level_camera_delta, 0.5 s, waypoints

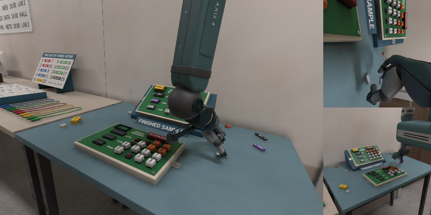R 203 245 422, 63 77 -11, 26 -7 96, 24, tips 16 19 107, 17 74 108, 6 43 74. Base. Camera 272, 2 29 96, 100 -5 0

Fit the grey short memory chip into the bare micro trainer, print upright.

R496499496569563546499t500500500i500500500m500500500 B500500500
